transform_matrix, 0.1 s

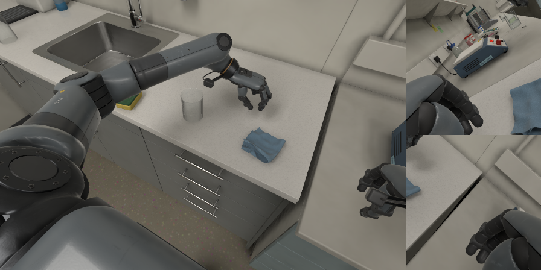R 421 -170 140, 0 0 -100, 100 4 0, 36, tips 17 20 123, 26 73 125, 6 73 124, -13 41 67. L 635 140 72, 6 -32 -95, -26 91 -32, 15, tips 17 -30 123, 25 -62 124, 6 -62 124, -13 -41 66. Camera 115 38 555, 53 31 -79, 50 -87 0
right matrix: -0.036 0.999 -0.002 0.421 0.999 0.036 -0.004 -0.170 -0.004 -0.002 -1.000 0.140; gripper: 0.036; thumb: 0.017 0.020 0.123; index: 0.026 0.073 0.125; middle: 0.006 0.073 0.124; ring: -0.013 0.041 0.067
left matrix: -0.964 -0.259 0.058 0.635 -0.264 0.911 -0.317 0.140 0.029 -0.321 -0.947 0.072; gripper: 0.015; thumb: 0.017 -0.030 0.123; index: 0.025 -0.062 0.124; middle: 0.006 -0.062 0.124; ring: -0.013 -0.041 0.066

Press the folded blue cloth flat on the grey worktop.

right matrix: -0.035 0.999 -0.002 0.421 0.999 0.035 -0.004 -0.171 -0.004 -0.002 -1.000 0.139; gripper: 0.037; thumb: 0.017 0.020 0.124; index: 0.026 0.073 0.124
left matrix: -0.924 -0.375 0.073 0.628 -0.381 0.892 -0.243 0.133 0.026 -0.252 -0.967 0.072; gripper: 0.008; thumb: 0.017 -0.032 0.123; index: 0.025 -0.061 0.124; middle: 0.006 -0.061 0.124; ring: -0.013 -0.040 0.066
